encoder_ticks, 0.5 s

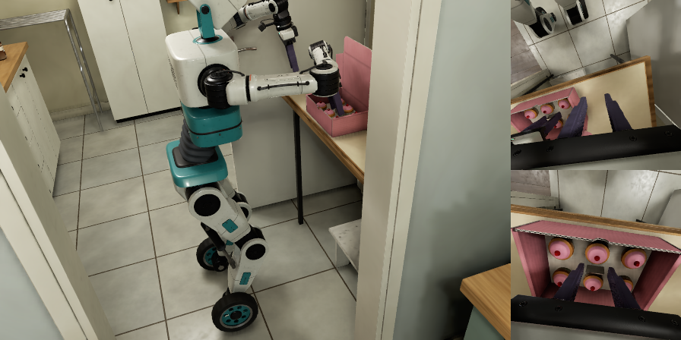R joints 91 19 -92 93 74 -83 75, 530 -44 915, 29 0 -96, 0 100 0, 53. L joints 96 45 -74 115 93 -100 60, 436 169 1035, 19 -5 -98, 16 99 -2, 40. Torso joints 347. Base. Camera -148 -1436 1679, 19 81 -56, 95 -28 -9
3078,2268,997,3103,2889,1102,2898,53,3136,2566,1208,3357,3103,909,2734,40,347,0,0,2048

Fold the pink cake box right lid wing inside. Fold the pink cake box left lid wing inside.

3160,2331,1047,3118,2987,1062,2739,40,3128,2532,1241,3147,3102,964,2204,40,344,0,0,2048
